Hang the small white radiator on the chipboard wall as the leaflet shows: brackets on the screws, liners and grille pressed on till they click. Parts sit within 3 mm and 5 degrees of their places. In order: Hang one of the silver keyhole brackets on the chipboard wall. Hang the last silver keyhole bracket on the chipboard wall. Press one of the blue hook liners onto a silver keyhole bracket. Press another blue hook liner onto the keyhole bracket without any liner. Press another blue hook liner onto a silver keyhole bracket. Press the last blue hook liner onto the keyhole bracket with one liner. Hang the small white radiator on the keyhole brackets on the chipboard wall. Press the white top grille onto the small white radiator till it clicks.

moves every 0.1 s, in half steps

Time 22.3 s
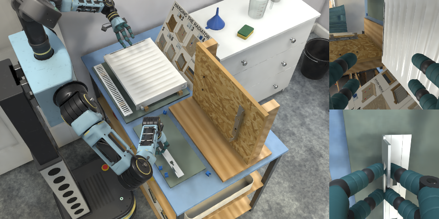C553 R488840447512599505584487552000t518494630i519507630m481506630r481494630e470755374 L446798583551544426475590536064t519540631i519460631m481460631r481540631e362740582

R582484531492468452500e516510530
R600498541490460442500t500523485
R603498550491458438500
R595490556489456437500
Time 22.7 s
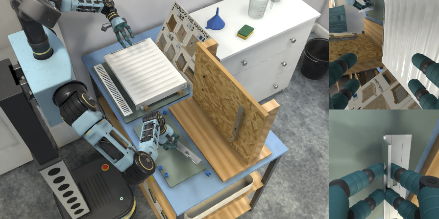C553 R503837453539592505565468569000t518495630i519506630m481506630r481494630e472757380 L446798583551544426475590536064t519540631i519460631m481460631r481540631e362740582

R587482559489456437500
R577472564487456437500
R570464568487456437500
R561458573484456437500
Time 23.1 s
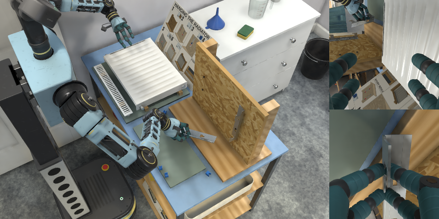C553 R518833464567573513532456584000t518495630i519507630m481506630r481494630e473761387 L446798583552544426475590536064t519540631i519460631m481460631r481540631e362740582

R554452578484456437500e514512547
R543448581484456437500
R534442585484456437500
R523438588482456439500
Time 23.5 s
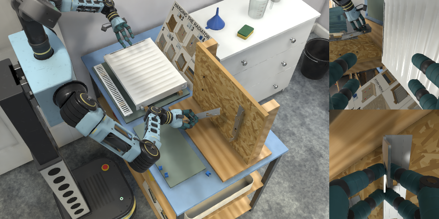C553 R527824478584548526494461592000t518495629i519507630m481506630r481494630e476763395 L446798583551544426475590536064t519540631i519460631m481460631r481540631e362740582

R513436590482458439500
R502436591481458437500
R494434591482458436500t500522487m500465473
R482436592482458436500
